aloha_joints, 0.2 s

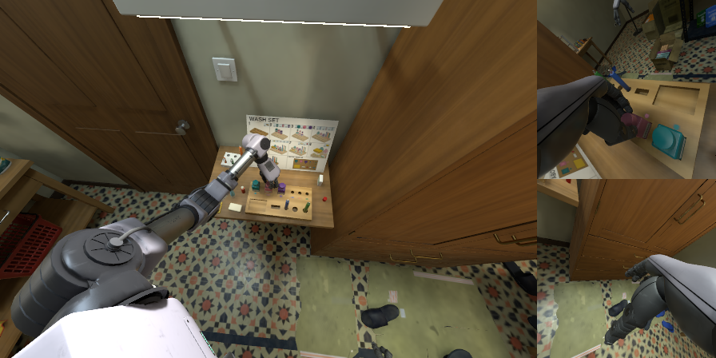R joints -41 21 129 5 -50 17, 269 -330 83, 0 0 -100, 100 0 0, 96, tips 15 -12 123, 26 105 124, 5 106 125, -16 106 122, -40 102 103. L joints 25 22 74 58 -102 -89, 497 341 99, 0 0 -100, 0 100 0, 23, tips 15 -27 124, 22 -64 125, 5 -67 125, -12 -42 56, -28 -40 51. Torso joints 539. Base. Head 45 60. Camera 207 47 856, 35 36 -87, 71 -70 0
[0.443, 0.383, 1.283, 1.005, -1.773, -1.551, 0.24, 0.015, -0.027, 0.124, 0.022, -0.064, 0.125, 0.005, -0.067, 0.125, -0.012, -0.042, 0.056, -0.028, -0.040, 0.051, -0.720, 0.364, 2.247, 0.095, -0.870, 0.296, 1.00, 0.015, -0.012, 0.123, 0.026, 0.105, 0.124, 0.005, 0.106, 0.125, -0.016, 0.106, 0.122, -0.040, 0.102, 0.103, 0.539, 0.000, 0.000, 0.000, 0.790, 1.046]

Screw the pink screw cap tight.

[0.427, 0.389, 1.304, 1.014, -1.752, -1.515, 0.29, 0.015, -0.024, 0.124, 0.022, -0.067, 0.125, 0.005, -0.070, 0.125, -0.012, -0.041, 0.056, -0.027, -0.040, 0.051, -0.721, 0.364, 2.247, 0.095, -0.869, 0.297, 1.00, 0.015, -0.012, 0.123, 0.026, 0.105, 0.124, 0.005, 0.106, 0.125, -0.016, 0.106, 0.122, -0.040, 0.102, 0.103, 0.539, 0.000, 0.000, 0.000, 0.790, 1.045]
